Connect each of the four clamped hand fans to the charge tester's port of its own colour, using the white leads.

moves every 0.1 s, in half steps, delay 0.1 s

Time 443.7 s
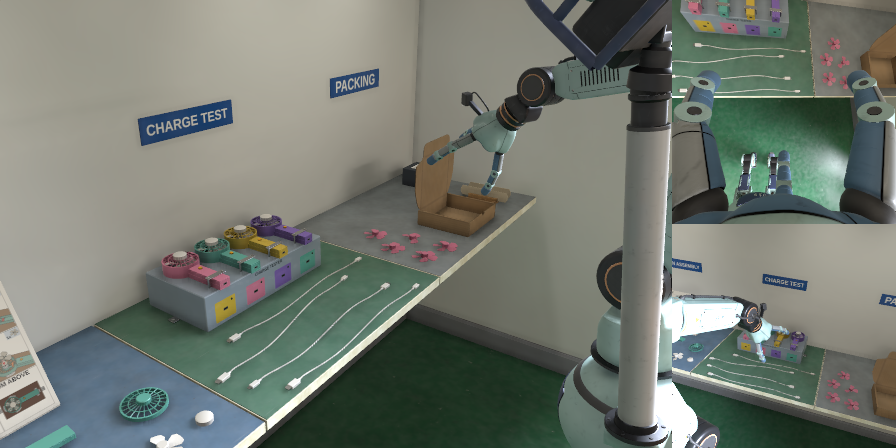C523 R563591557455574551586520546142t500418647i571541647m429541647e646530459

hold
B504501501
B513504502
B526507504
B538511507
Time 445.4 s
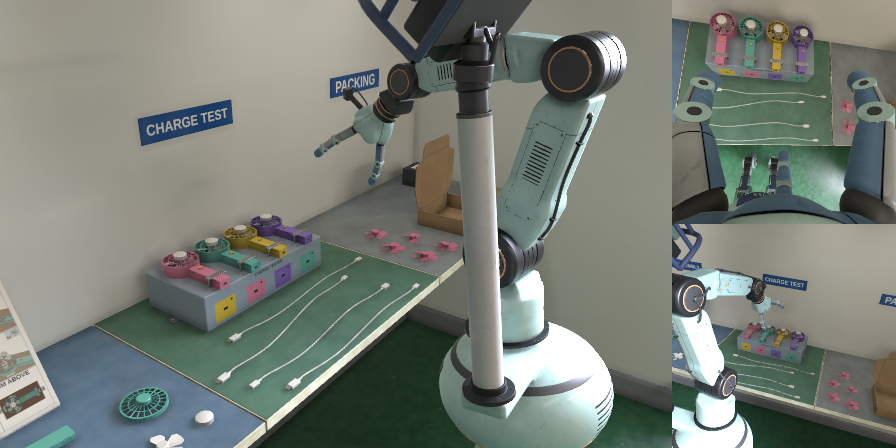C523 R502591576452574548583520552142t500418647i571541647m429541647e592530484

hold
hold
hold
hold
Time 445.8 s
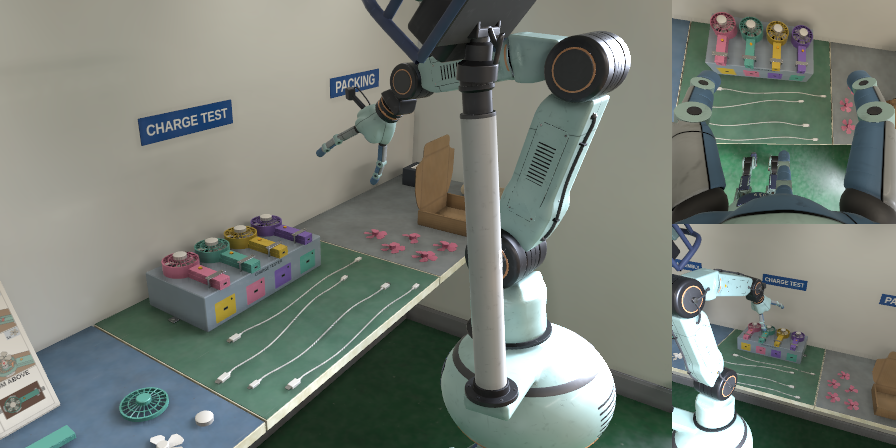C523 R503591576452574548583520552142t500418647i571541647m429541647e592530484

hold
hold
hold
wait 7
R490508500504488492500t500509500i492495500m508495500
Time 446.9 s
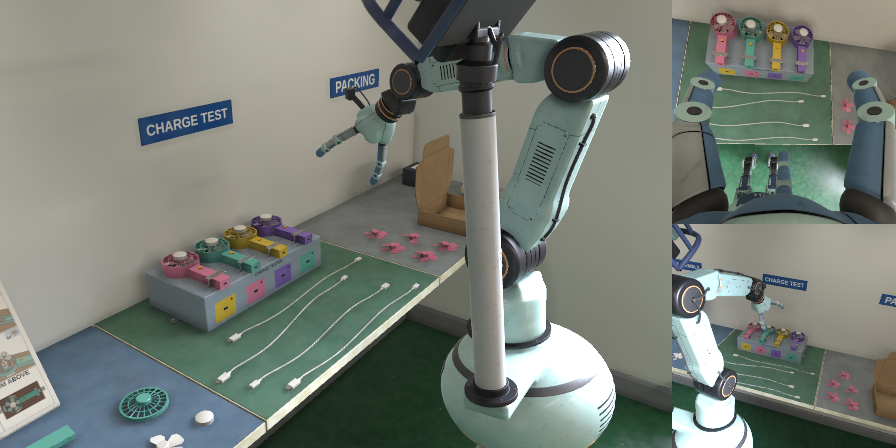C523 R503591576452574548583520552142t500418647i571541647m429541647e592530484

R476516500510474482500t500512500i490494500m510494500
R466522501514464476500t500511500i490495500m510495500
R462524501515458474500t500508499i491495499m509495499
R460530499515454472500t500506500i491495500m509495500
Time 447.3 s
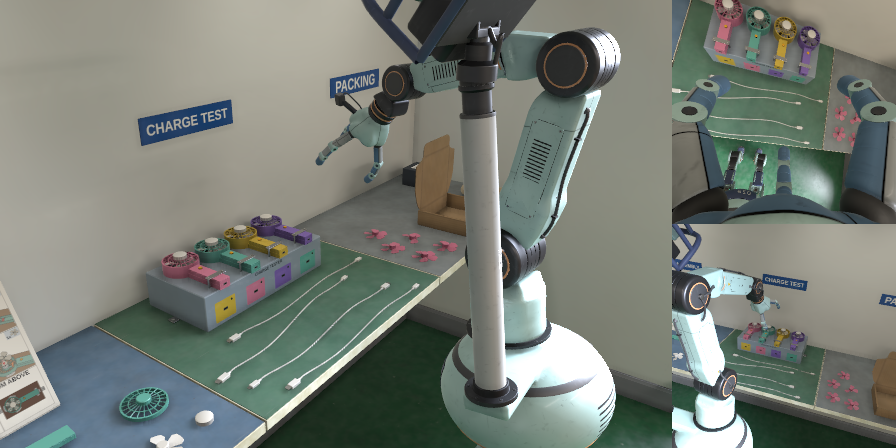C523 R497595576453577543572505570123t500430647i560535647m440535647e588528491

R460530497515452472500t500505500i491494500m509494500
R458532497515452472500t500506500i490494500m510494500
R456532497515450474500t500507500i490494500m510494500
R458532497515450474500t500508500i490495500m510495500
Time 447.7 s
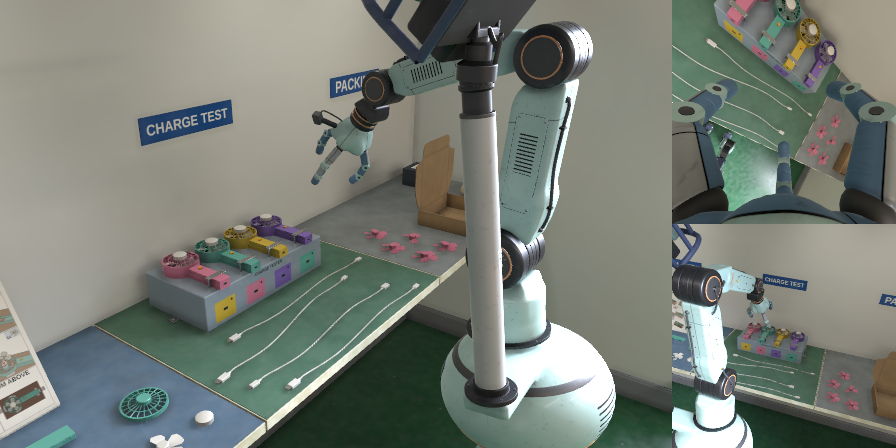C523 R489601575456582536541483589101t500438647i549528647m451528647e580526500

R458532497516448476500t500508500i490494499m510494499
R458534495516448476500t500508500i490494495m510494495
R458536495516450476500t500508500i490494491m510494491
R458536495514448478500t500509500i489493487m511493487
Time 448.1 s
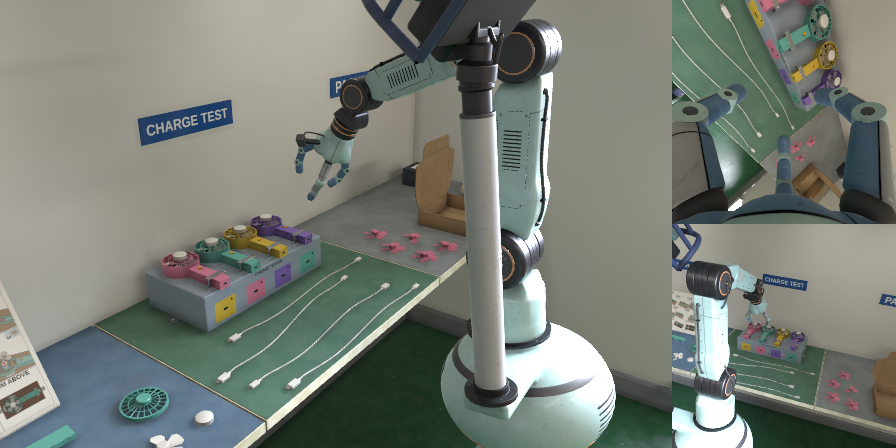C523 R480609574460587529500468595075t500447647i536521644m464521644e570526509

R458536493514446478500t500511495i490494490m510494490
R460536493514448480500t500512491i490495494m510495494
R458538491512448480500t500511488i491495498m509495498
R458538491512446480500t500513490i490494499m510494499
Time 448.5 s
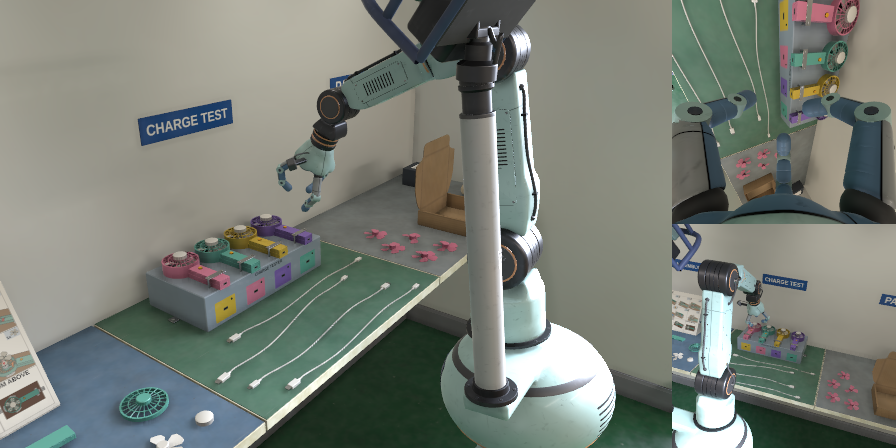C523 R471617572464591523458463583047t500461640i524514633m476514633e560528516

R458540491512446482500t500510494i496497500m504497500
R460540491510446482500t500508497i496498500m504498500
R462540489510446482500t500505499i497499500m503499500
R462542487510444484500t500505500
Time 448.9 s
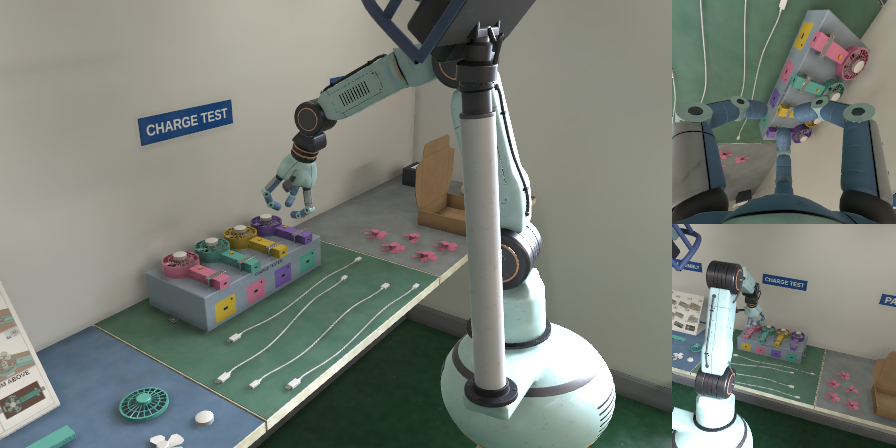C523 R461627570471594516421467551027t500474632i517510633m483510633e548532521

R460542487510444484500t500504500
R460542487508444484500t500506500
R462542487508444486500t500505500
R464544487508444486500t500501499i498499499m502499499
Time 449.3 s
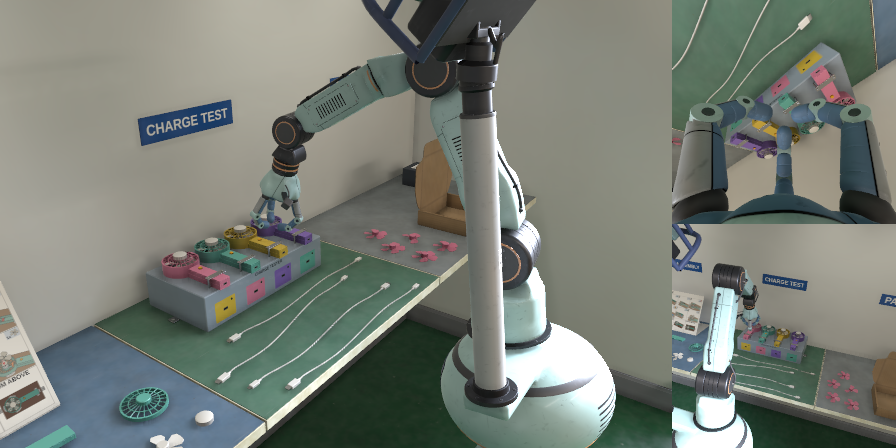C523 R453635567477597511405475517021t500479632i515509632m485509632e537537526

R464544485508444486500t500503498i493496496m507496496
R462544483506444488500t500501499i498498499m502498499
R464546483504442488500t500505498i495497497m505497497
R466546483504442488500t500501502i504502503m496502503
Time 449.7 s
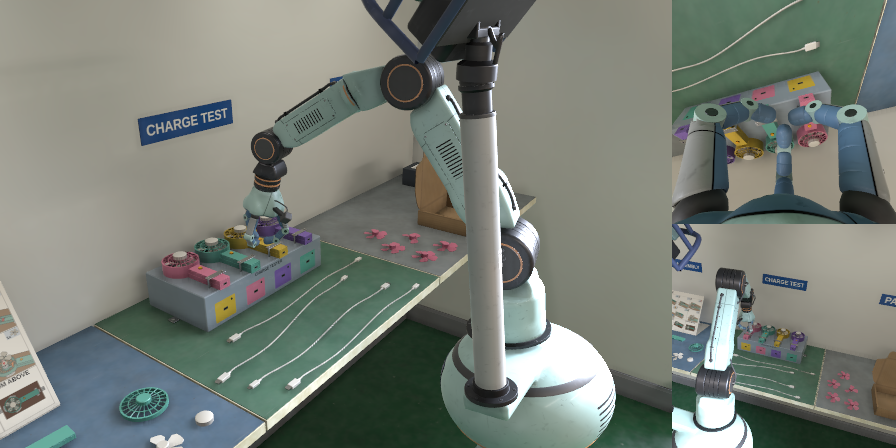C523 R446645564483598507405485474013t500482631i511506630m489507630e526544529

R466548481504442488500i504502502m496502502
R466548481504442488500
R468546481502444488500
R468548479502442490500
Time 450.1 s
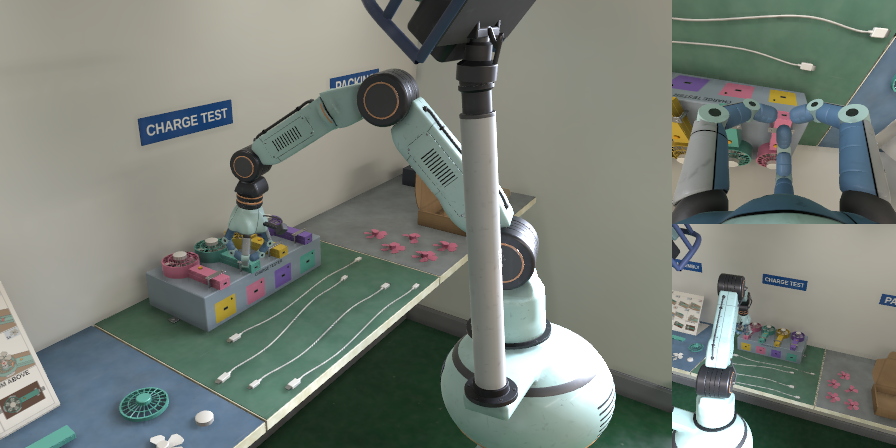C523 R438656559492600503427496431018t500483633i515508632m485508632e515553531

R470550479500444490500
R472556479500444490500
R474560481500450492500
R482566486500466494500
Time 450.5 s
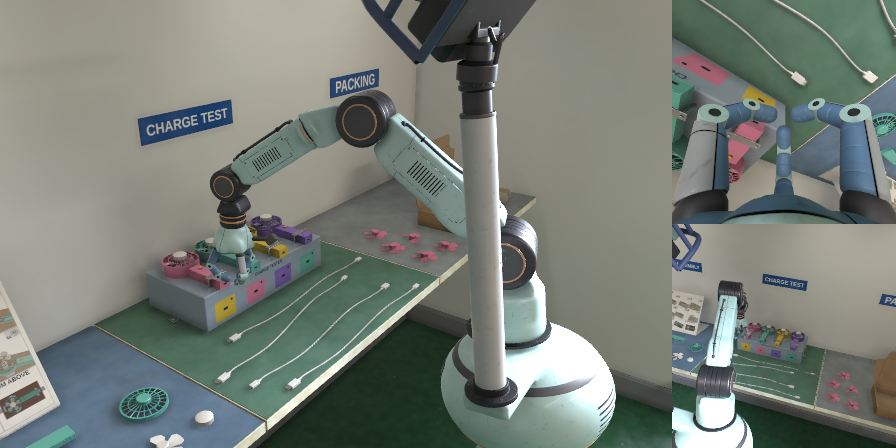C523 R432667555498600500457499410018t500483633i515508632m485508632e505564531

R490568494500484498500
R498552500500494500500
R500534500
R500518500
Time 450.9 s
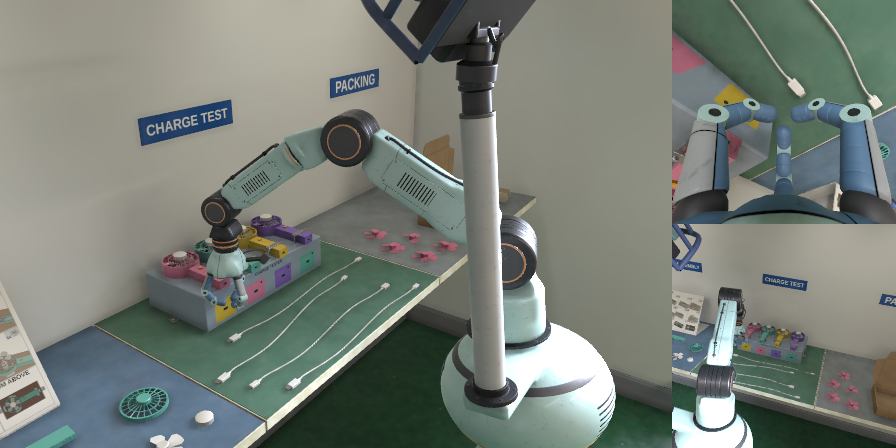C523 R430680554500600500468500405018t500483633i515508632m485508632e500571532

hold
hold
R502500500
hold
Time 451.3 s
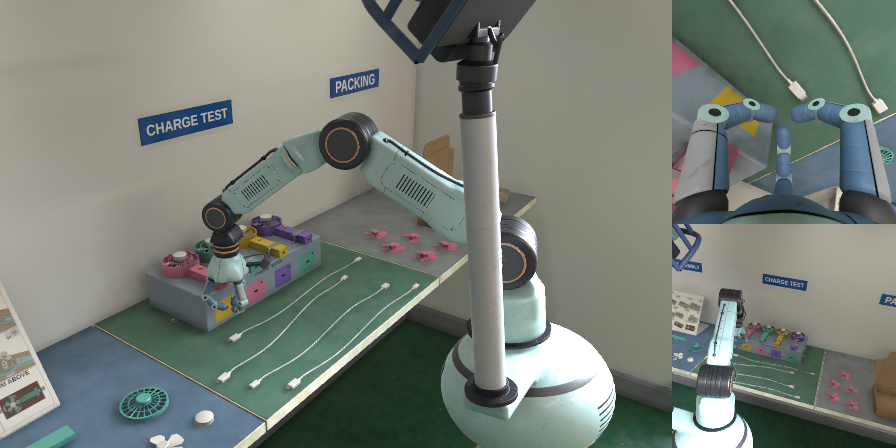C523 R430681554500600500468500405018t500483633i515508632m485508632e500571532

hold
hold
R510524504
R520550510
R524560512
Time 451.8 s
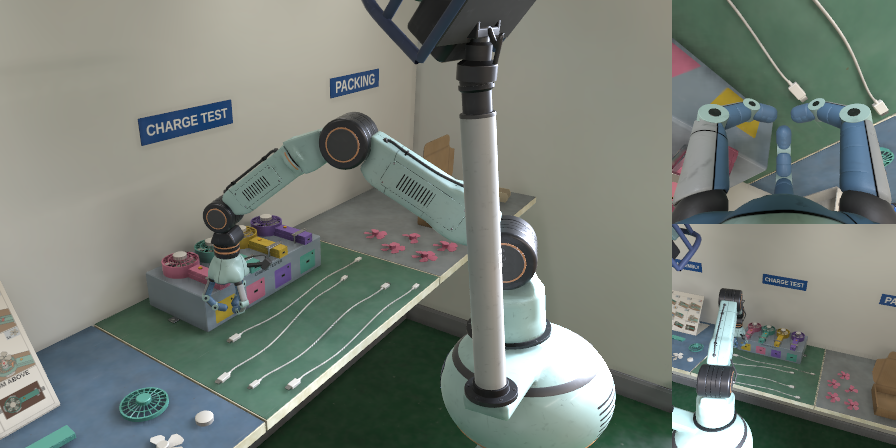C523 R432684554500600500468500405018t500483633i515508632m485508632e500572533

R522558508
R512548504
R504536500
R500524498
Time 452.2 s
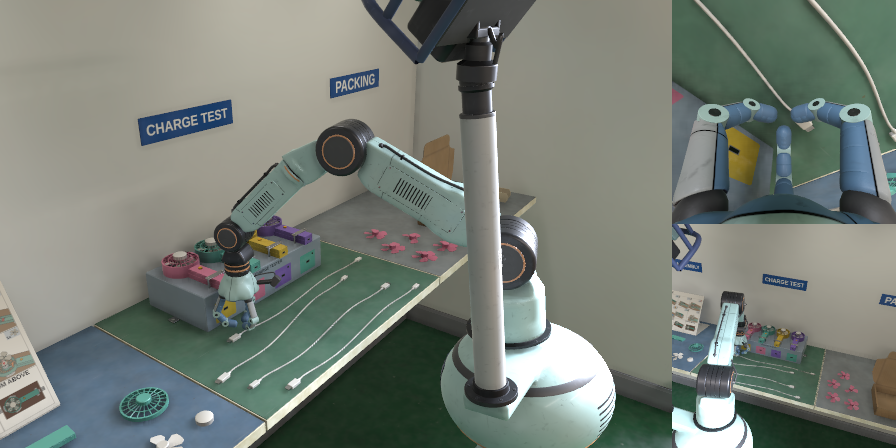C523 R435696556500600500468500405018t500483633i515508632m485508632e498577535

R498514498
hold
hold
hold
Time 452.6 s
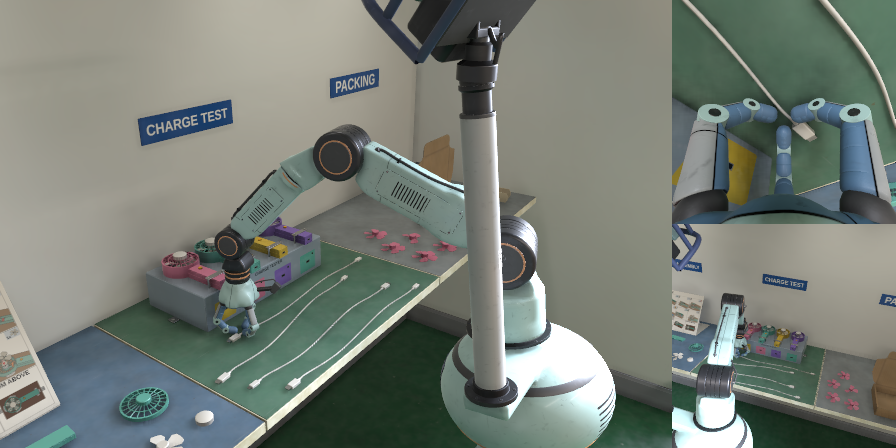C523 R435698555500600500468500405018t500483633i515508632m485508632e497578535

hold
R500502500
hold
R500502500
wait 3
R500502500
hold
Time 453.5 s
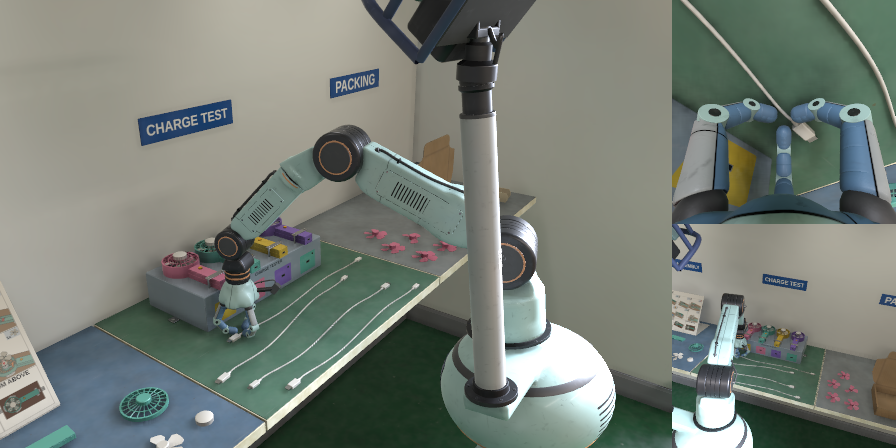C523 R435699555500600500468500405018t500483633i515508632m485508632e497578535

R500502500
R500502500
hold
Rt500499500
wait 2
R500502500t500505500i496498500m504498500
hold
R500502498
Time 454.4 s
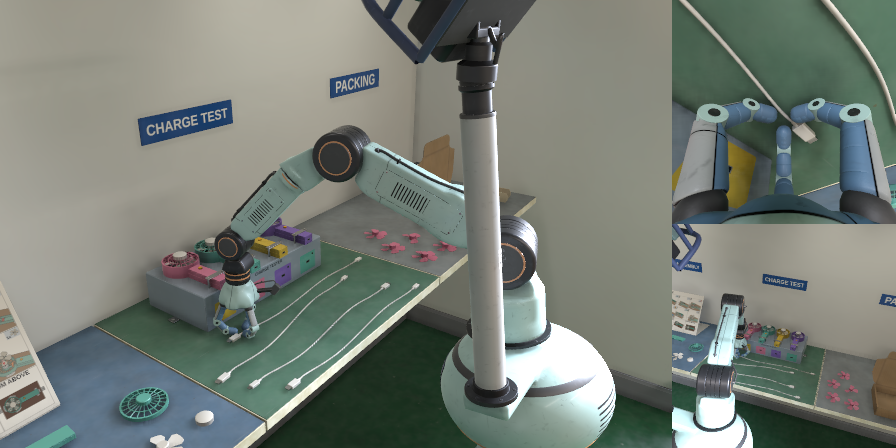C523 R435699555500600500468500405013t500486632i513507632m487507632e497579535

Rt500504500i496498500m504498500
Rt500504501i496498501m504498501
hold
Rt500504500i496498500m504498500
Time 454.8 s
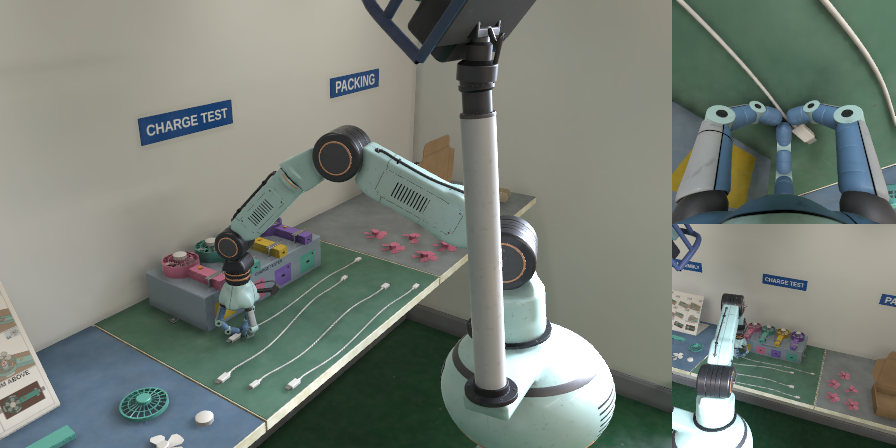C523 R435699555500600500468500405004t500490633i509506633m491505633e497578535

Rt500505500i495497500m505497500
Rt500505500
R500502500t500501499i499499499m505497499
Rm506497499
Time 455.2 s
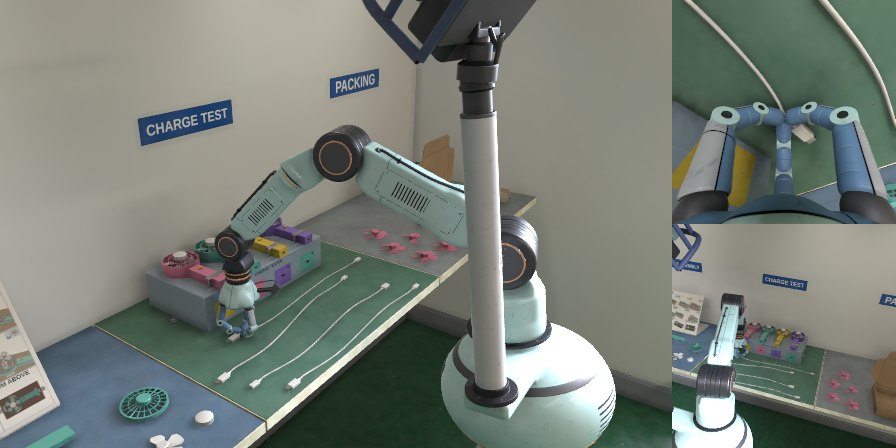C523 R435698555500600500468500405001t500492634i508505634m493504634e497578535

Rt500510493i488492490m512493490
R500502500t500518486i478487479m520489479
Rt500522481i471485469m525486469
hold
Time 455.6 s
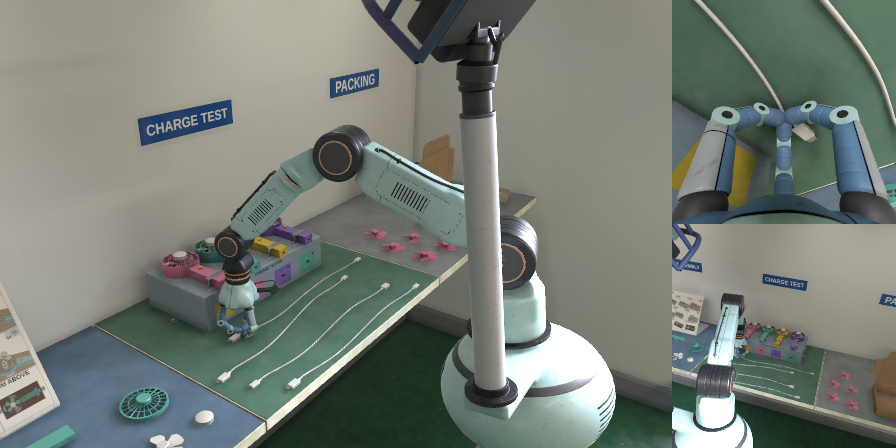C523 R435699555500600500468500405000t500494632i507505633m495504633e497578535

R500502500t500519483i475485473m523486473
Rt500516487i479487479m520488479
Rt500512491i483490485m516490485
hold
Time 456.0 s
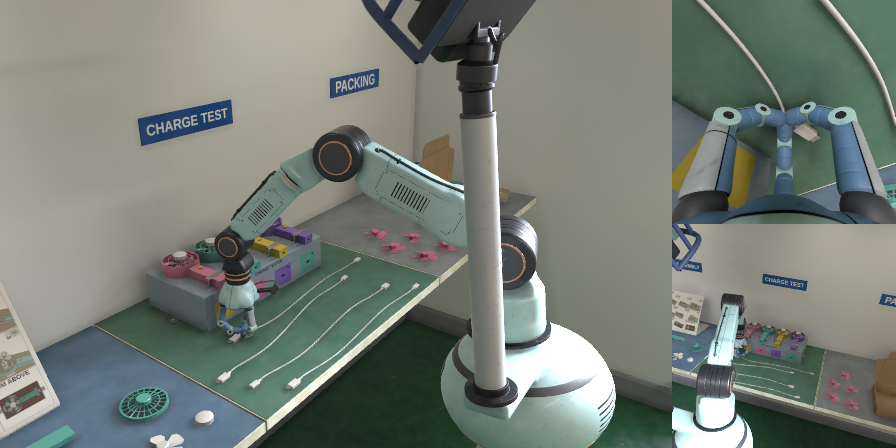C523 R435699555500600500468500405000t500494632i507504633m495503633e497578535

Rt500514489i481488482m518489482
Rt500516487i478487479m520488479
Rt500518484i476486475m522487475
Rt500520483i475485472m524486472
R500494500t500520481i474484470m525485470
R502480500
R504468500500506500500t500519483i475485473m524486473
R510466500498514500500t500516487i479487479m520488479
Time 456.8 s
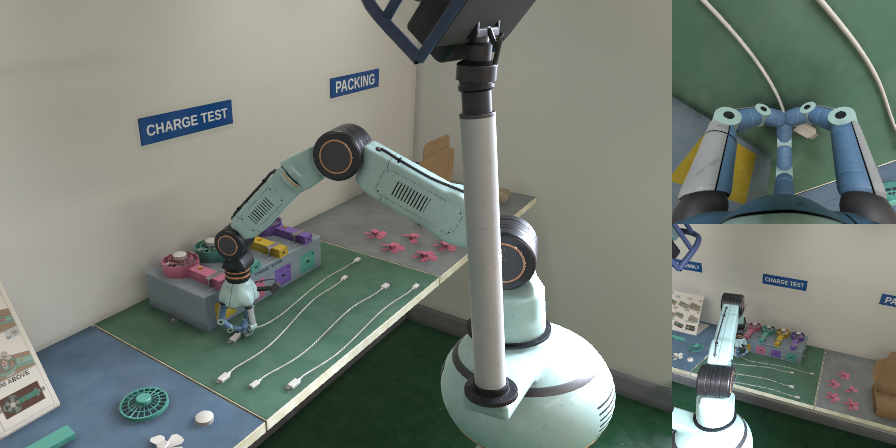C523 R436695555500600500466500406000t500494632i507505633m495504633e498576534

R518466504498526502500t500512491i483490485m516490485
R526468507498540502500t500510493i485491488m513492488
R534472513496550502500
R540482517496556504500
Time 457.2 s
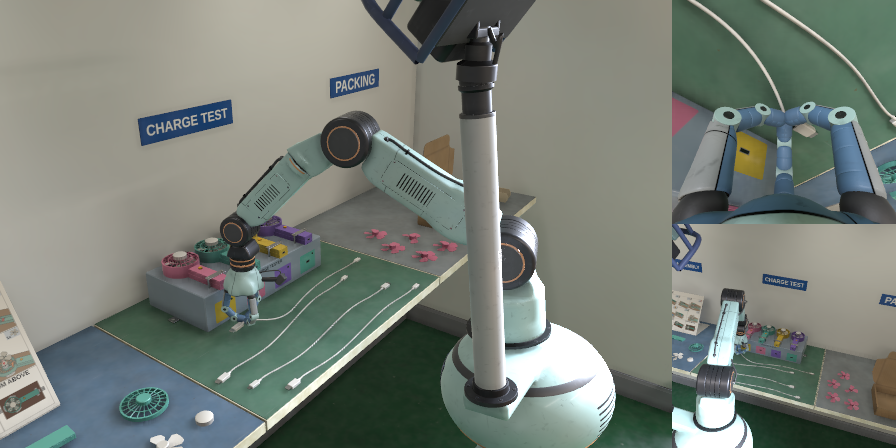C523 R441688557498600498442498419000t500494633i507504634m495503633e503568535

R546492521498560504500t500512491i484490486m515491486
R550498525500560504500t500514489i481489483m517490483
R550500525500560504500t500515488i479488480m520488480
R552500525498560504500t500517485i477487476m522487476
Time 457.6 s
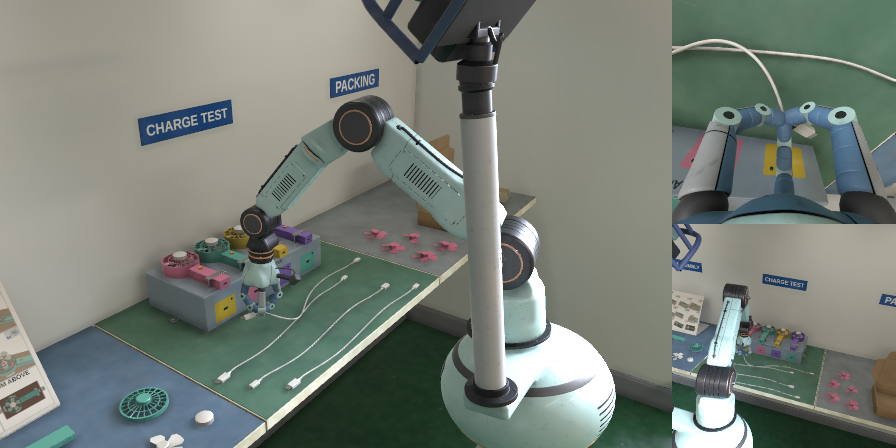C523 R452687562494600500412494453000t500494633i507504634m495503633e510561537

R552500523498560504500t500519483i475485473m524486473
R552502523500558504500t500521481i473484469m525485469
R544502523500556504500m525485470
R534502523500552504500t500519483i475485472m524485472
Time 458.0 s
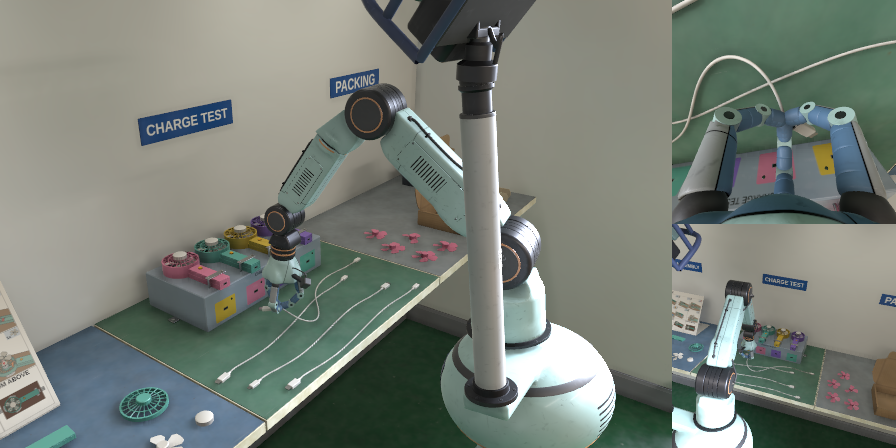C523 R461687566491600502401491490000t500495633i507505633m495504633e515557539

R520504524500548504500t500516486i478487478m521487478
R506506524500542502500t500513490i482489484m517489484
R494508524500538502500t500510493i485491488m514491488
R485510526502536502500t500510492
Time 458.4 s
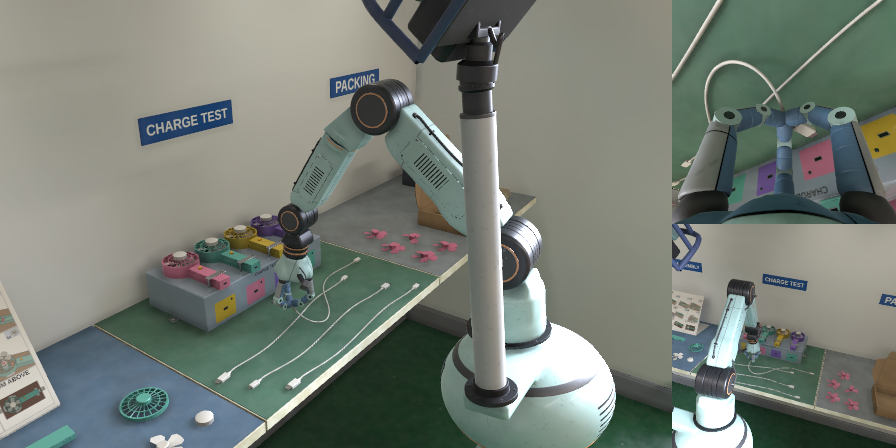C523 R465689572490599506404488527000t500494633i507504634m495504633e516557541

R480508524502532502500i485491487
R480504520502522502500t500511492
R482504516502512502500
R482502514
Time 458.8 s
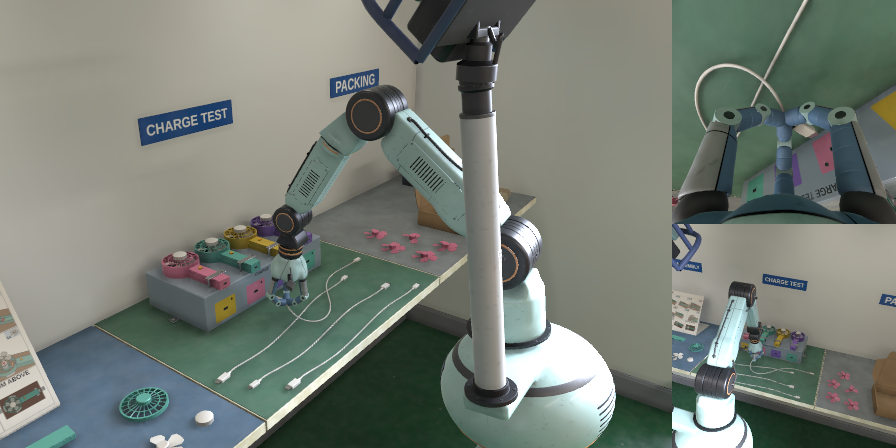C523 R460690577490599509411487543000t500494633i507504634m495504634e514560543

R486500510
hold
R498500502
hold
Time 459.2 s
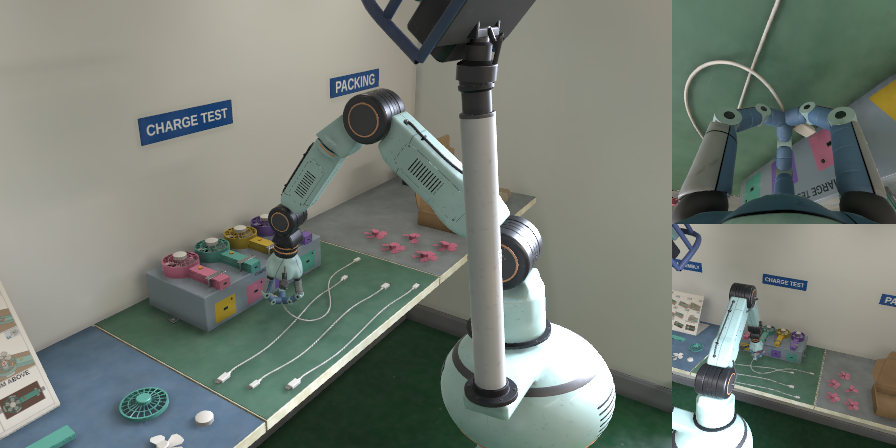C523 R459690578490599510411486544000t500494633i507504634m495504634e513561543

hold
hold
R490498504500500498500
R482496510502498496500
R478496512
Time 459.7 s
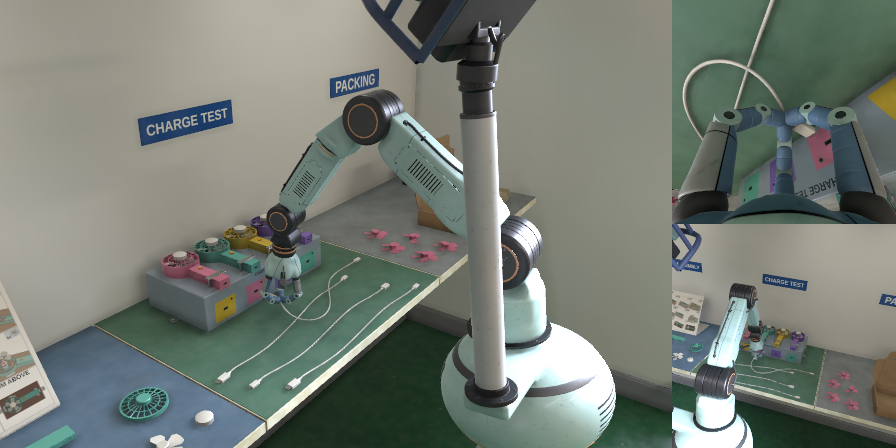C523 R457690579491599510411488543000t500494633i507504634m495504634e512563543

R480496512502498498500
R482498510502498498500
R486498508502498498500m514491487
R490500506
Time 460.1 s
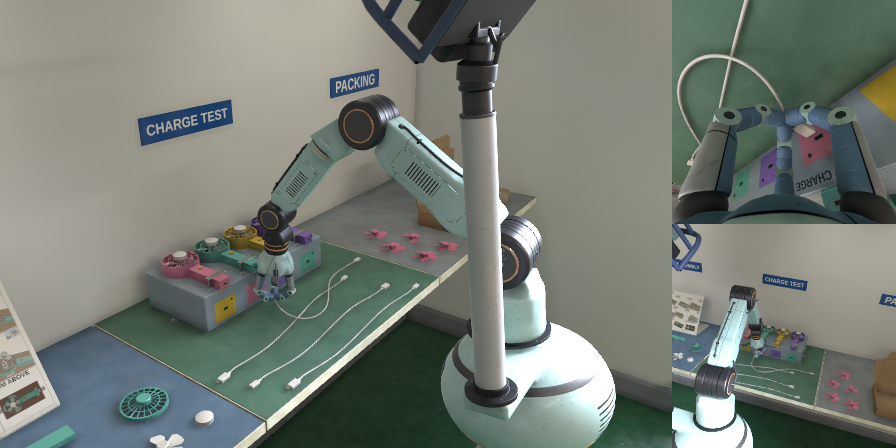C523 R453689582493599511410489542000t500494633i507504634m495504634e510565544

R492502506
R494502506
R498502504
R498504504
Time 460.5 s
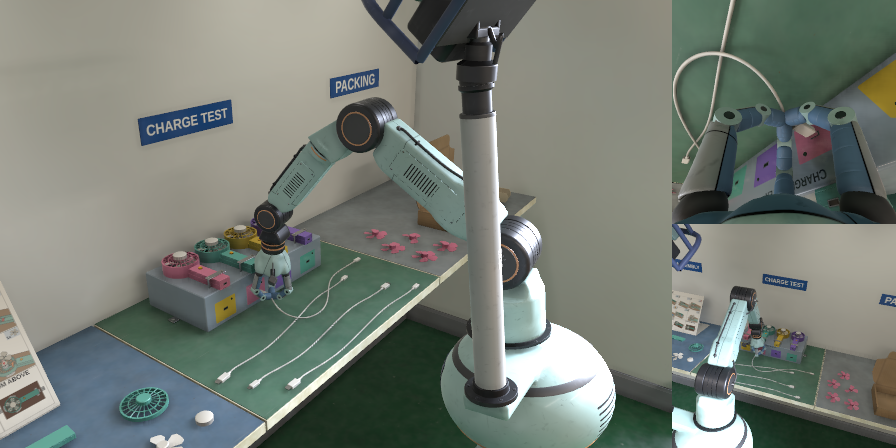C523 R452689583493599511410489541000t500494633i507504634m495504634e510566544

R498504506
R496500506
R494498504
R496500502500500500500t500513490i482490484m517490484
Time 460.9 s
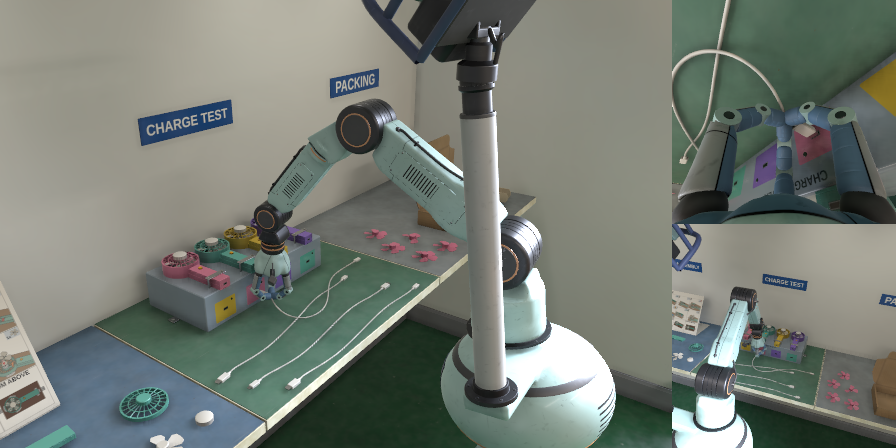C523 R451690584493599511410489541000t500494633i507504634m495503633e509567545

Rt500515488i480488481m519489481
Rt500517486i478487478m521487478
Rt500519484i476486474m523486474
R496498502t500521481i473484469m526485469
R494498502
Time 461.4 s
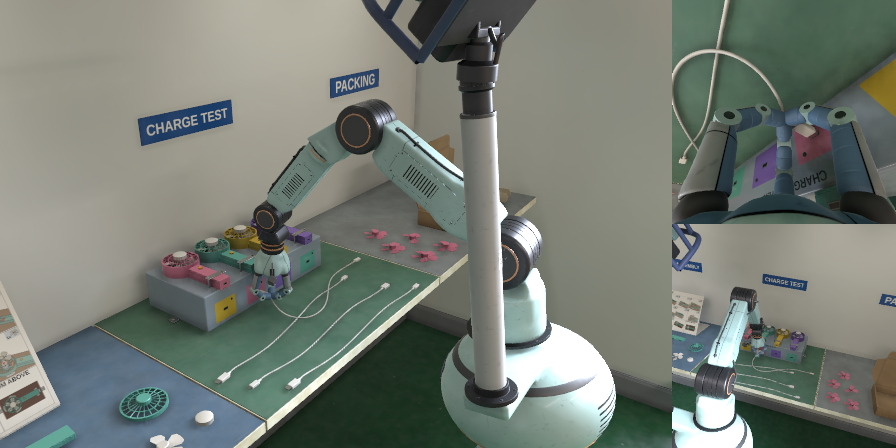C523 R451690584493599511410489541000t500494633i507504634m495503633e509567545

R490498502
R488496504
R486496506
R486498506
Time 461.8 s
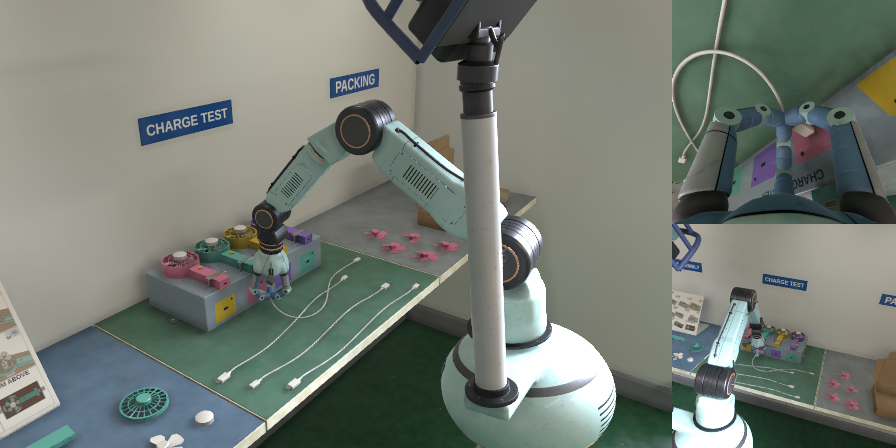C523 R450689584493599511410489541000t500494633i507504634m495503633e509568545

R486500508
R486500510
R484500512
hold
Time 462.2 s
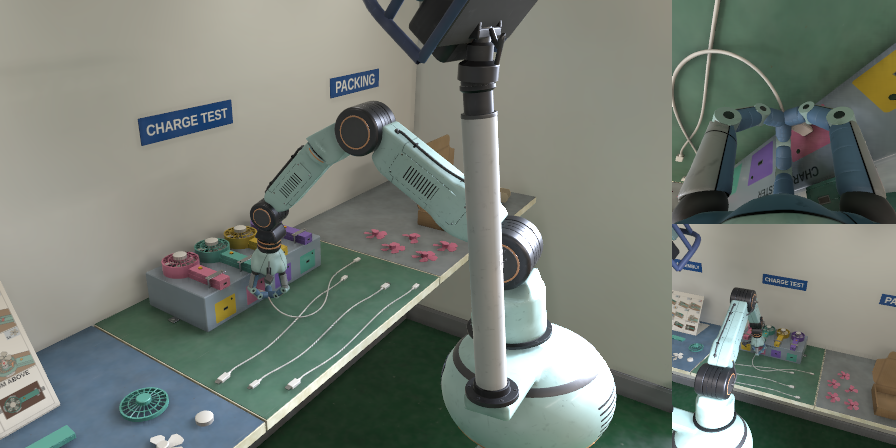C523 R449689584493599511409489541000t500494633i507503634m495502633e508569545

hold
hold
hold
R492498504
R496498502
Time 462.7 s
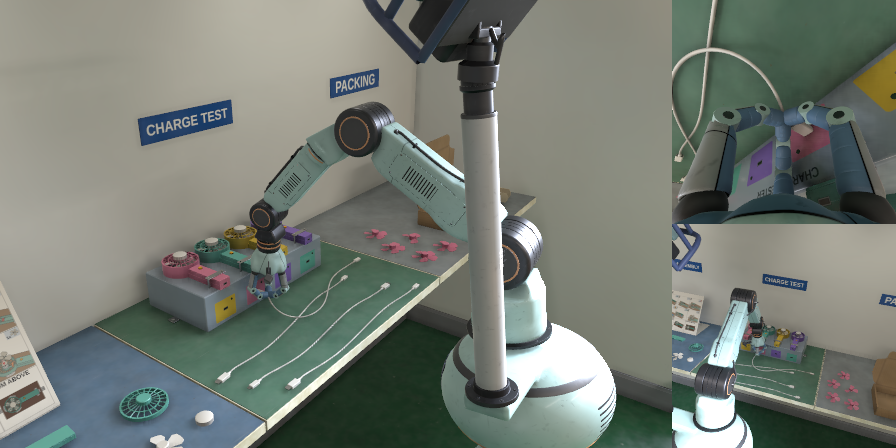C523 R449689584493599511410489541000t500494633i507503634m495502633e508568545

R498498500
R500500498
hold
hold
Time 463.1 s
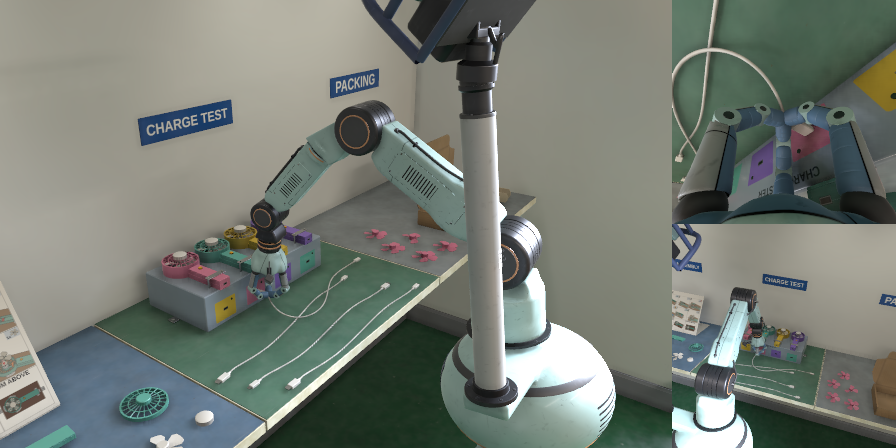C523 R449689584493599511410489541000t500494633i507503634m495503633e509568545

R500500498
R502500496
hold
R502498498
hold
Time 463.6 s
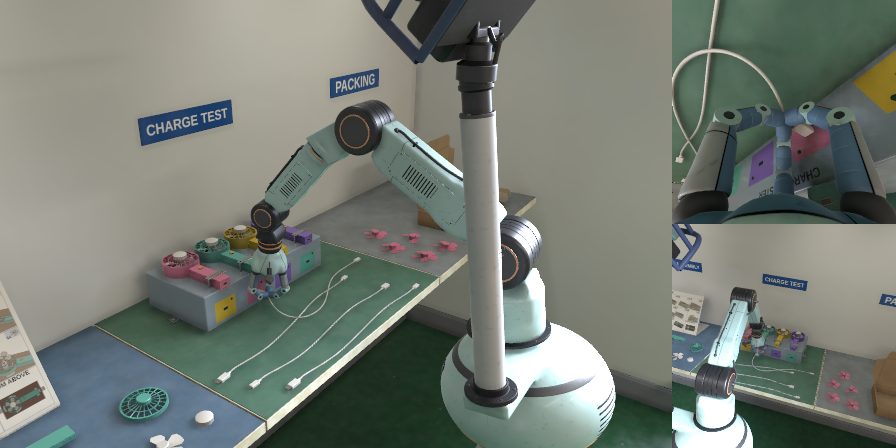C523 R449689584493599511410489541000t500494633i507504634m495503633e509567545

hold
R502500498m526485470
Rt500514486i480489478m519489479
Rt500500495i495497492m504498492
Rt500489500i507504498m492505499
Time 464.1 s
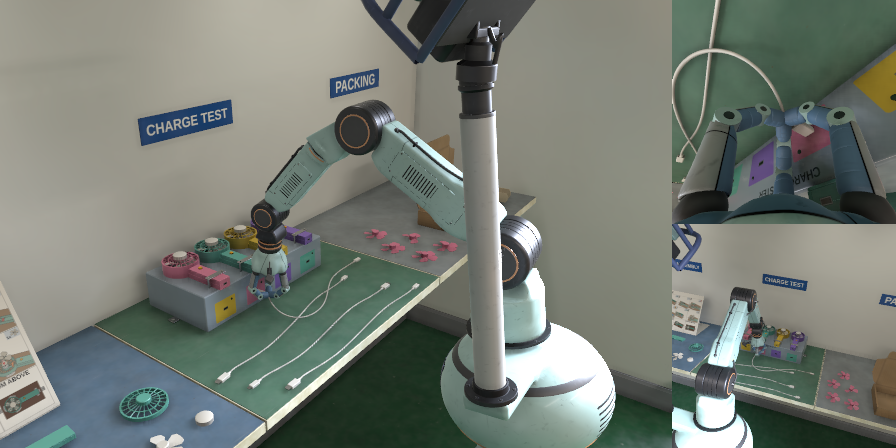C523 R450689584493599511410489541000t500494632i507504633m495503632e509567545

Rt500488500i509505499m489506500
Rt500488502i509505501m489507502
Rt500495501i505503502m494503502
R498500502t500499500i501501501m499501501
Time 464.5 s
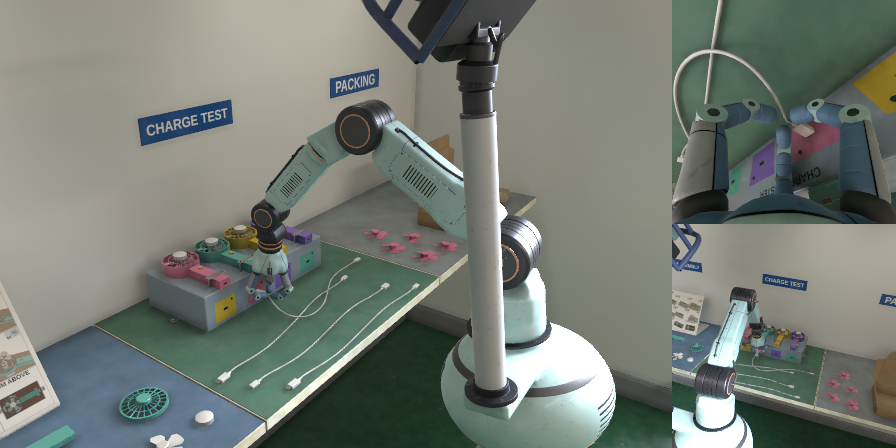C523 R450689584493599511410489541021t500481633i516509633m484509633e509567545

Rt500502500
R502500498
Rt500501500
R504500496
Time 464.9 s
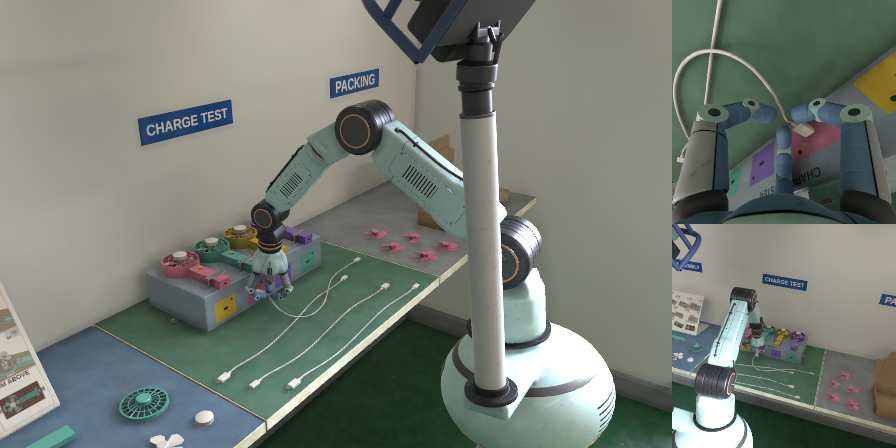C523 R450689583493599511410489541019t500483633i515509633m485509633e509567545

R506496496
R512474490500498500500
R518454480500492500500
R517450458498472498500
